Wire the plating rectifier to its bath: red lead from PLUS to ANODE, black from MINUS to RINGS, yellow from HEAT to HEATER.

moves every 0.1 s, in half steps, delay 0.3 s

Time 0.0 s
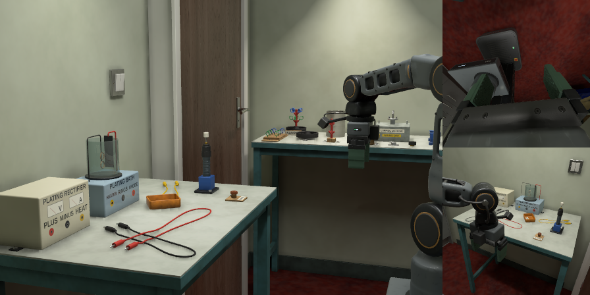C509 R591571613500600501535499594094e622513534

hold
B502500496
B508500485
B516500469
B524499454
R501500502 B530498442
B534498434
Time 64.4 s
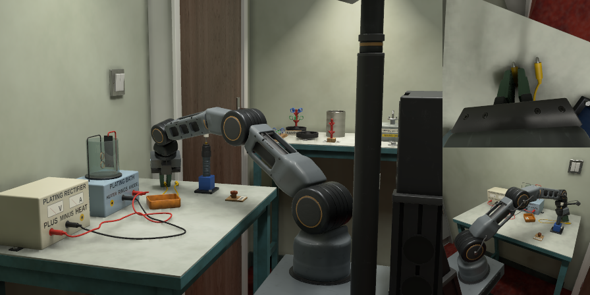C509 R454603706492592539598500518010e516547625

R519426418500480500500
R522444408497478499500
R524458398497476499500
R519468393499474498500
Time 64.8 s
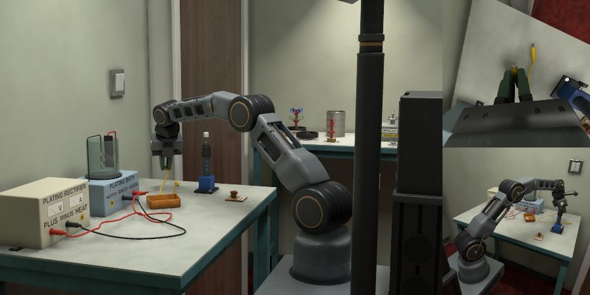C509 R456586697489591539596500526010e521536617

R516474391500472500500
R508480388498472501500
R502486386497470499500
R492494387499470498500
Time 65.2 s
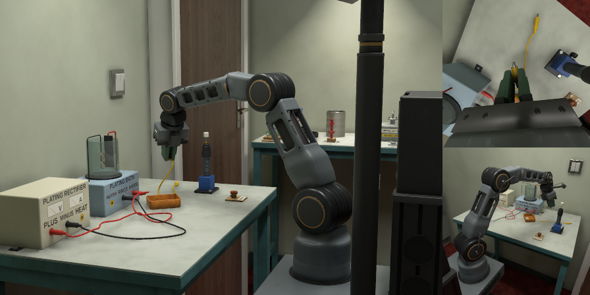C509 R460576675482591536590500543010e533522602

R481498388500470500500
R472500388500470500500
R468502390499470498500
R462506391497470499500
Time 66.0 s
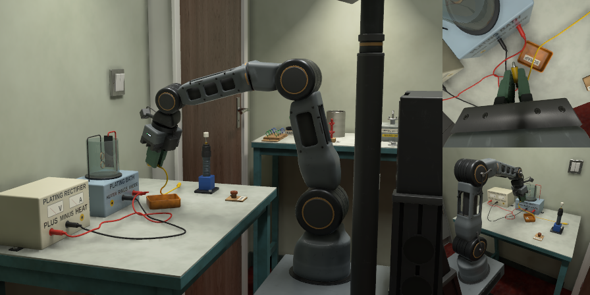C509 R453573626469592525563500578010e547514584

R451522397498476501500
R450536402498480501500
R451550413500484500500
R454566427500488500500
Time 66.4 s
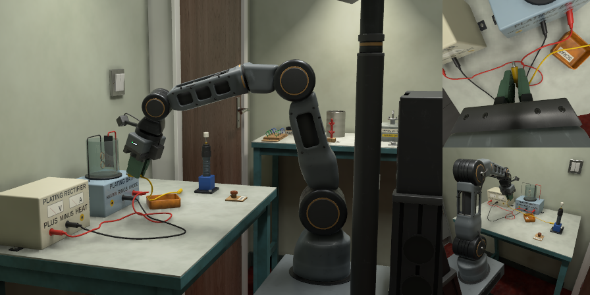C509 R443576603464592519546500589010e543515582

R463578445
R475568468
R487552484
R495526496
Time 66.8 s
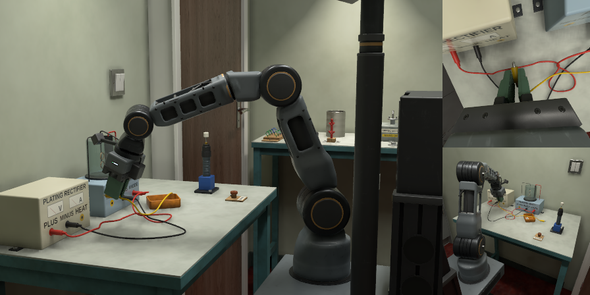C509 R432586585463592514534500594010e533518578

hold
hold
R488500508
R476502515500498500500
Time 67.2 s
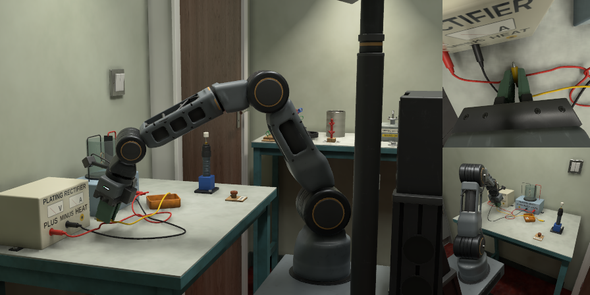C509 R429597580462592514534500594010e527521577

R470502516499498498500
R472500515
R476500510
R483500506
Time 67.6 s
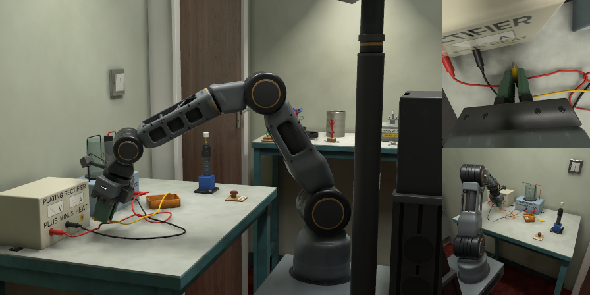C509 R426597582462592513533500594010e524522577

R487500505
R488498504
R490498503
R490500503501500502500
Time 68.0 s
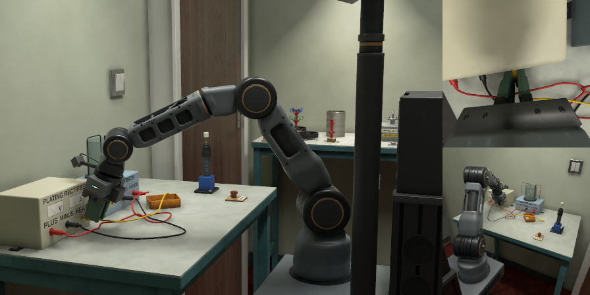C509 R421598584463592513533500594010e520525578

R487500505500500504500
R483500506501500506500
R480498506
R479496506
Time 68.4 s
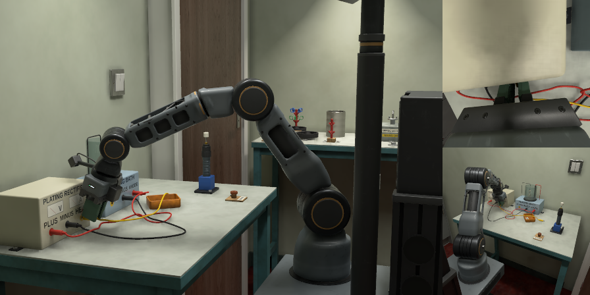C509 R420597585463592513533500594010e518526578

R481496507501500506500
R481496507
hold
hold
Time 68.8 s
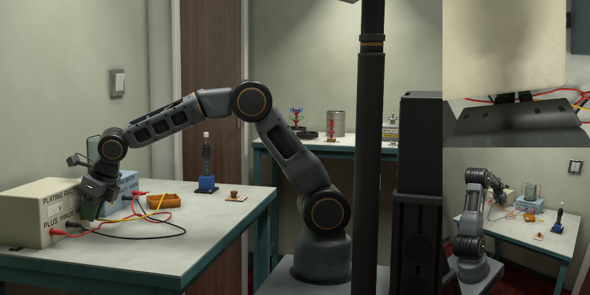C509 R418598585463592513533500594010e517526578

R493498504500500504500
R503498501500500500500
R504500500
hold
R503500501500500500500
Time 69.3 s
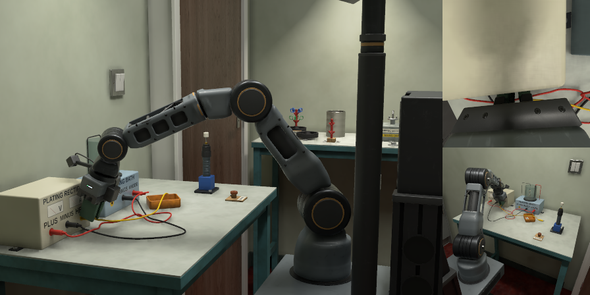C509 R418598585463592513533500594010e517526578

hold
hold
R503500501500500500510
hold
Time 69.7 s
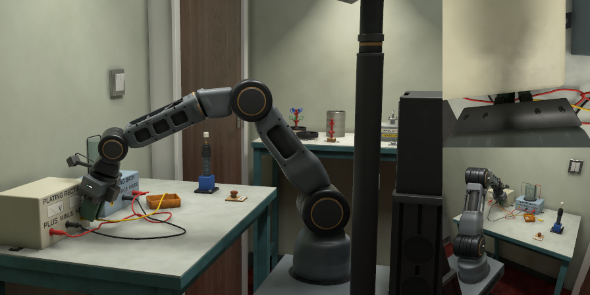C509 R418598585462592513533500595010e518526578

hold
hold
hold
R502498499
hold
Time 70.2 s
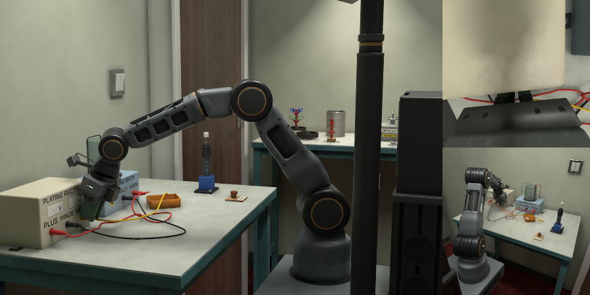C509 R418598585462592513532501595010e518526578

hold
hold
R508482498
R519460497500502500500
R532440501500512500500
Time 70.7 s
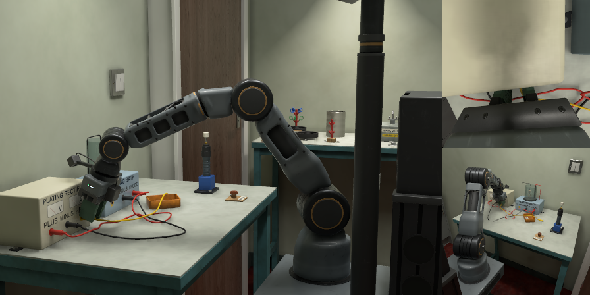C509 R419597585462592513532500595020e518526578

R541432515500522500500
R548448550500530500500
R549474583499538498500
R546492598499544498500
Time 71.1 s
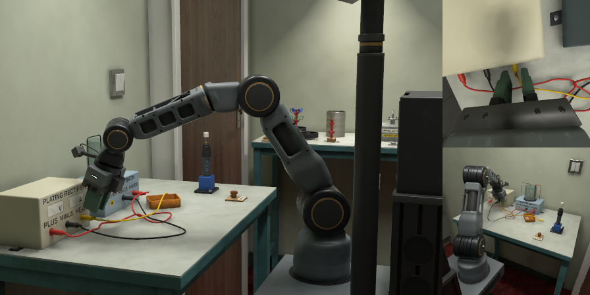C509 R423590585463592514536500593020e523523578

R545498601502546499500
R544502599502548499500
R543504597502548499500
R540506596502548499500
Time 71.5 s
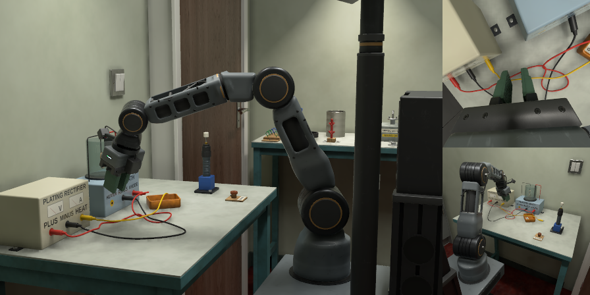C509 R433582600468592523560501580020e532519581

R540506596500550500500
R540508596500550500500
R540508596502548499500
R543510597502546499500
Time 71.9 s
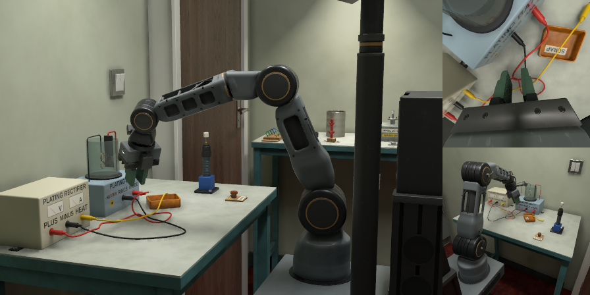C509 R443583621479592533584500554020e534518585

R543512597502542499500
R540514596502538499500
R536516587500532500500
R528518562501522502500
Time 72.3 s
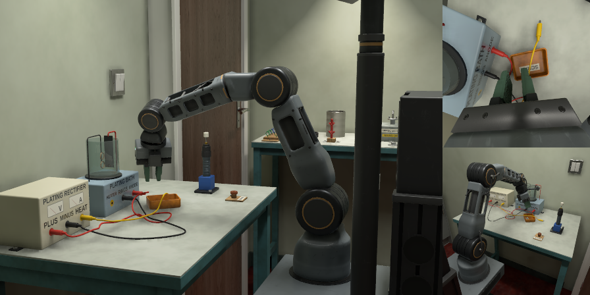C509 R453585642492592538598500520020e533519591

R517516538503512501500
R506510517
R501504506500502500500
hold
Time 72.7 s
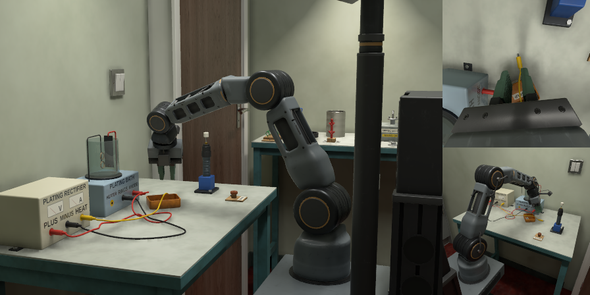C509 R462588660501592539600501496020e531521597

hold
hold
hold
R499500498
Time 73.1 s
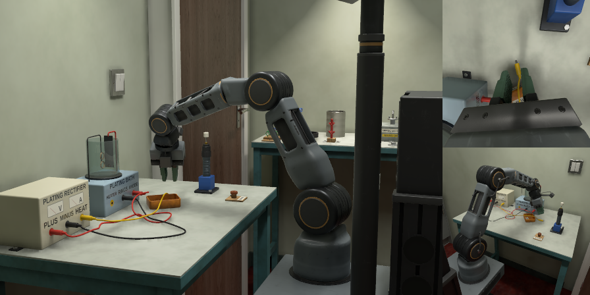C509 R462590662502592540600501493020e530522598

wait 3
R501516502488496499500
R500534504478492500500
R499548503471492501500
R500552496471492501500
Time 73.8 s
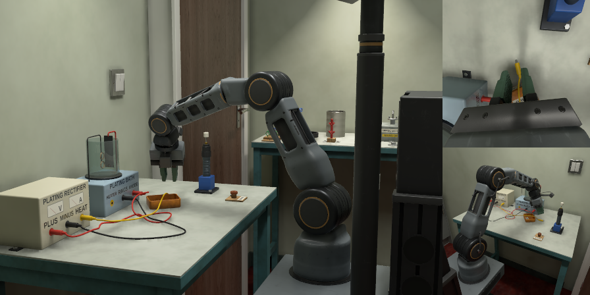C509 R462590662502592540600501493020e530522598

R499544494482494500500
R500530496
R500516496
hold
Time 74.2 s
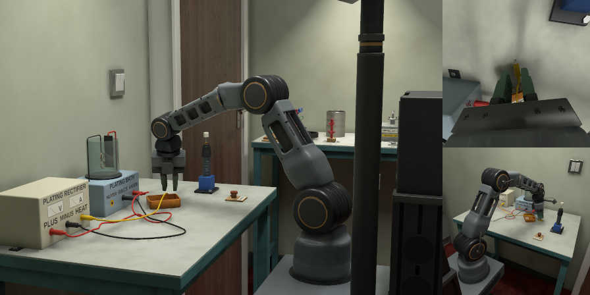C509 R462599662500598522600501499020e527525603

R500500500
R500500500500500500480
hold
hold
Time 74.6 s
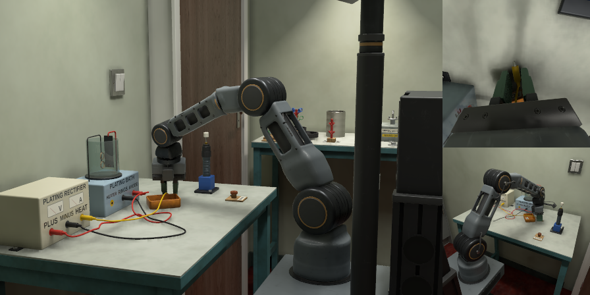C509 R462604662499598519600501500020e526526604

hold
hold
hold
hold
hold
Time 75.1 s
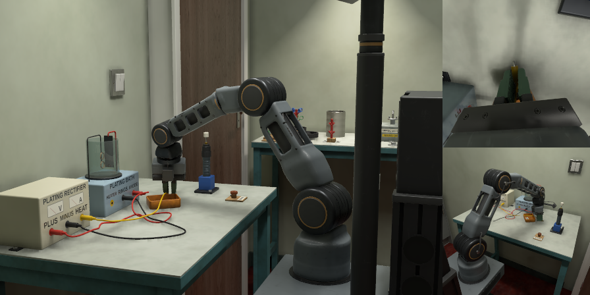C509 R462604662499598519600501500011e526526604

R500476500
R499452498500498500500
R496430488503482501500
R491422478506464499500
R486430460507454501500
R481452445508448503500
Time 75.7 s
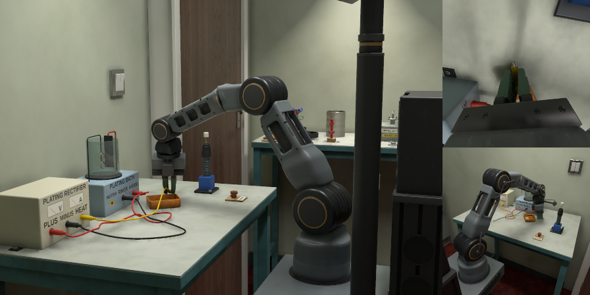C509 R462598661499598519600501501010e528525603

R473472435509444504500
R469486431509444504500
R464494431507444505500
R463496432506442508500
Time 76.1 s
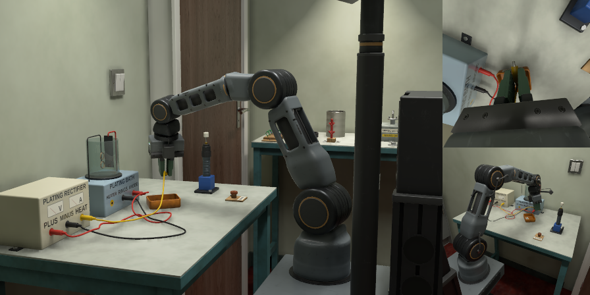C509 R459584653491597523594501533010e533520596

R462500430506442508500
R459504429506444508500
R455510426504446507500
R454518427502452508500
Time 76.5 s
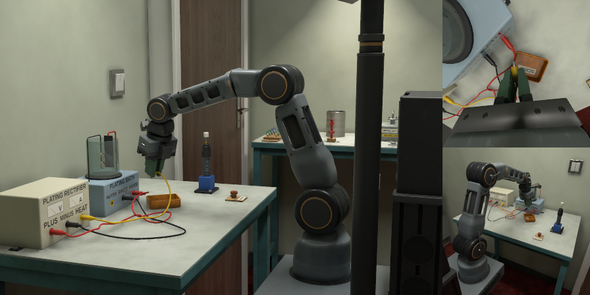C509 R451582638477595523572500570010e537518590

R459544442501468506500
R471568461499482503500
R484568481
R495548496
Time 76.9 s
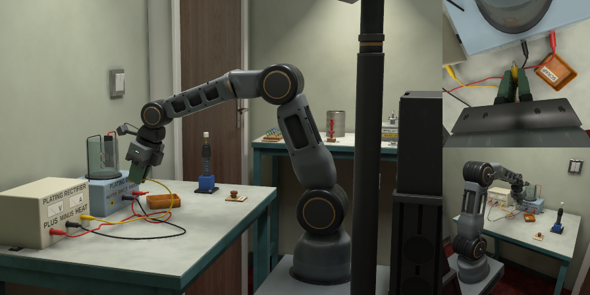C509 R441584622464592515538500592010e536517587

R500526500
hold
R500500500
hold
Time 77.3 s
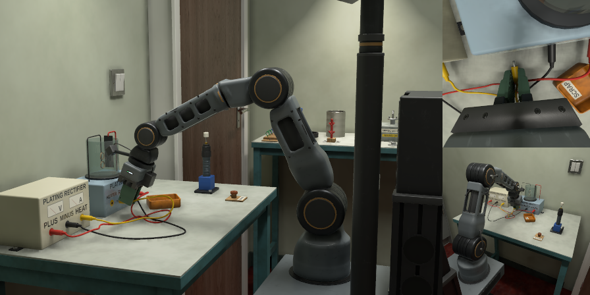C509 R437597617462592512531500595010e531520588

hold
R493498504
R488498506503500501500
R486500507
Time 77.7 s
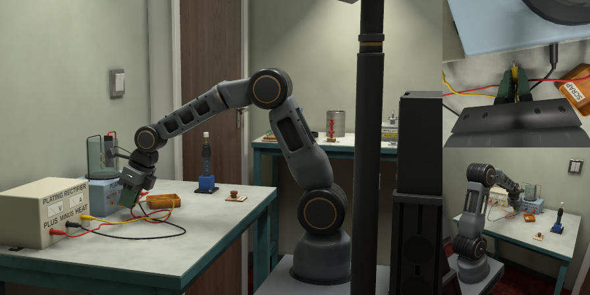C509 R437598617462592512531501595010e530520588

R488500506
R488500506
R488498504
R494500501
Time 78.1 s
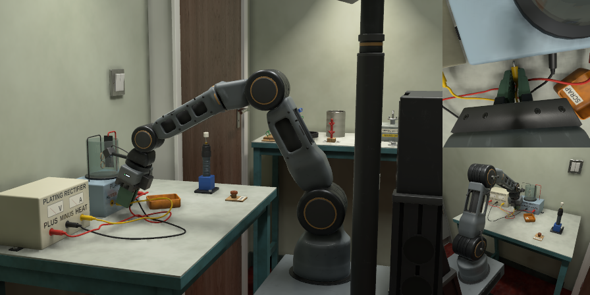C509 R434598618462592513531499595010e529521588

R496500500
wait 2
R494500501
R492500502
R488500504500498504500
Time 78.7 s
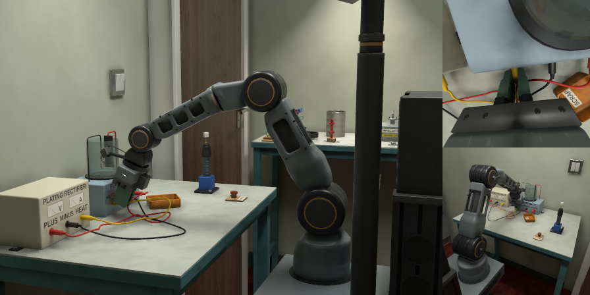C509 R433598619462592513531499595010e527522589

R482498505
R480498506502500504500
R480496506503500505500
R484496504
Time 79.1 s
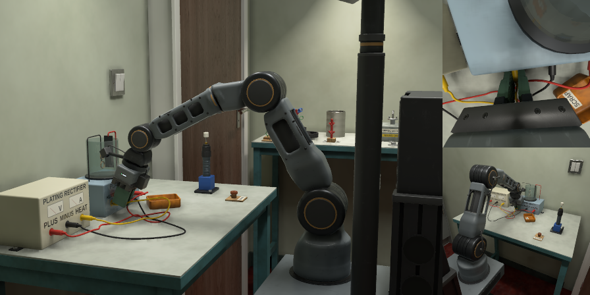C509 R432598619462591512530500595010e526522589

R480496506501500506500
hold
hold
R492498502500498504500
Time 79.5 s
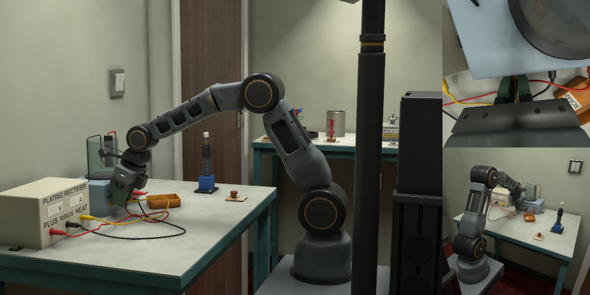C509 R431598620462592513531499595010e525522590

R502498499501498502500
R504500498500500500500
hold
hold
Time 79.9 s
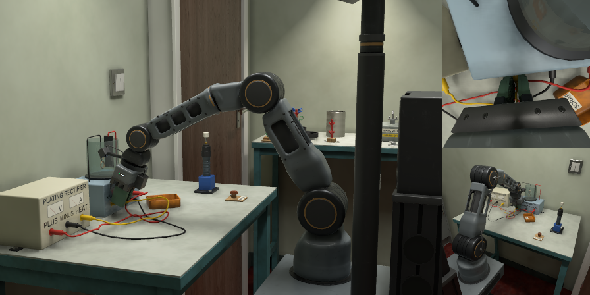C509 R431598620462592512531500595010e525522590

R502498499500500500510
hold
hold
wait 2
R502500499
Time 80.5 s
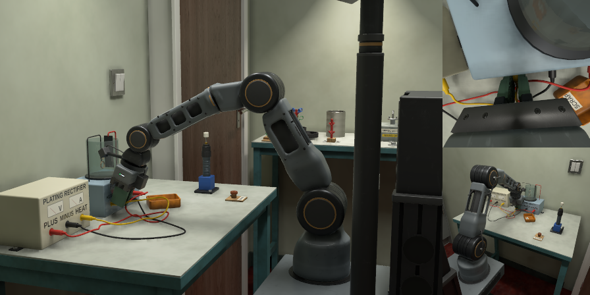C509 R431598620462591513531500595010e526522590

hold
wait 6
R506480499500500500524
R514454497
R528422493
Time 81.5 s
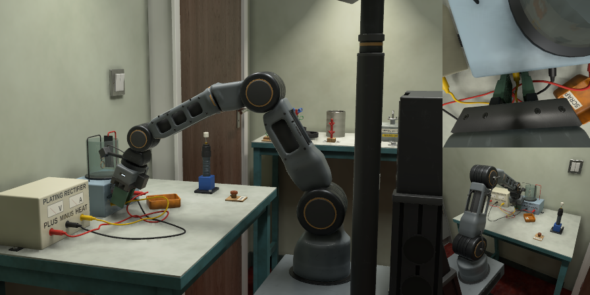C509 R431598619462592513531500595020e526522589

R541404488
R566408480
R587422473
R596434469
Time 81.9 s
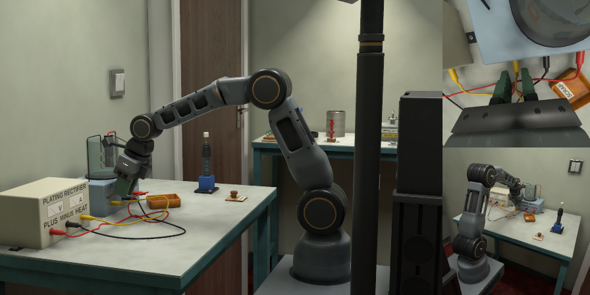C509 R435588619462591513531500595025e532519588

R594446469
R573462476
R550476483
R523490493
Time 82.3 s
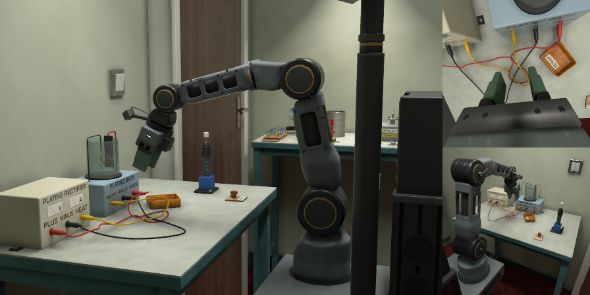C509 R452570613461591513531500595044e551513582

hold
hold
hold
hold
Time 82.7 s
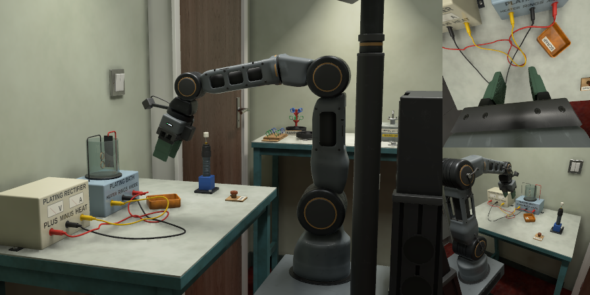C509 R463564608461591513531500595044e564513578

hold
hold
hold
hold
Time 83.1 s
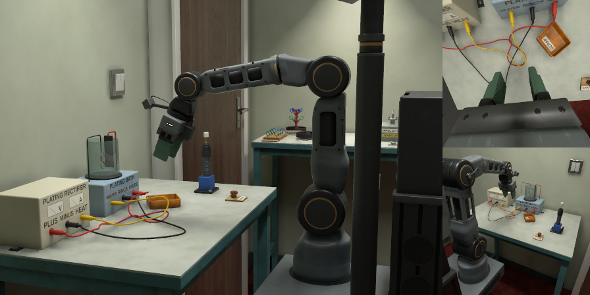C509 R463564609462591513531500595044e563513579

hold
hold
hold
hold
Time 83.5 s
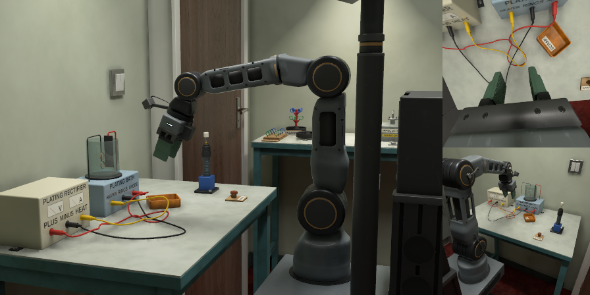C509 R463564609462592513531500595044e563513579

hold
hold
hold
hold
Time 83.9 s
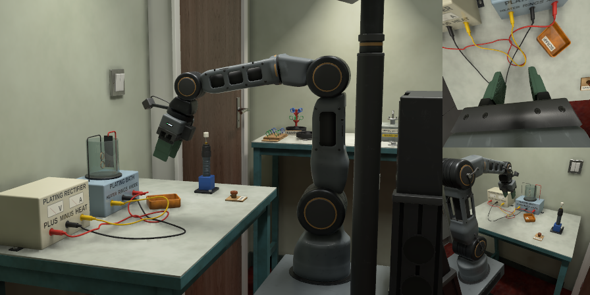C509 R463564609462592513531500595044e563513579

done
